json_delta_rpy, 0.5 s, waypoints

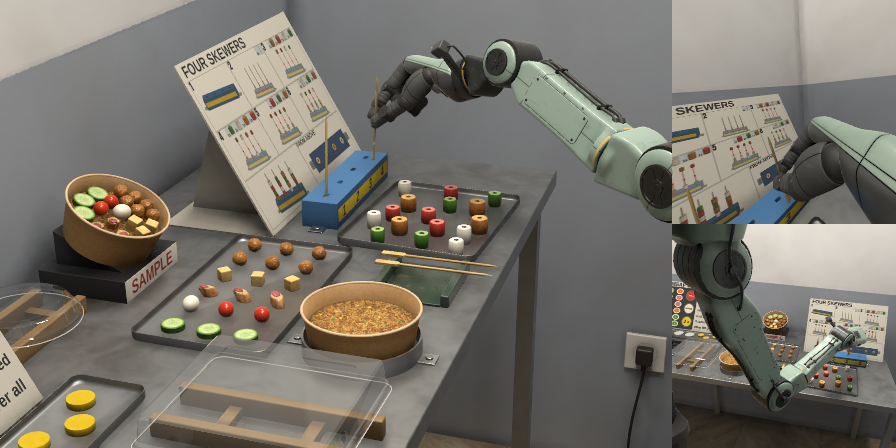R 798 31 149, 51 51 -69, 84 -48 26, 0, tips 19 48 149, 22 67 150, 8 53 84, -14 50 75. Base. Camera -542 1154 672, 73 -56 -38, -62 -79 -2

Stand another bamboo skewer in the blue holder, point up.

{"arm": {"position": {"x": 82.5, "y": -48.4, "z": -3.1}, "rotation": {"roll": 12.3, "pitch": 13.5, "yaw": -17.3}, "thumb": {"thumb_x": 0.7, "thumb_y": 4.4, "thumb_z": -1.2}, "index": {"index_x": 0.6, "index_y": -4.4, "index_z": -1.3}, "middle": {"middle_x": 0.0, "middle_y": 0.0, "middle_z": -0.1}, "ring": {"ring_x": 0.0, "ring_y": 0.0, "ring_z": -0.1}}, "base": {"forward": 0.3, "left": 0.0, "turn_left": 0.0}}
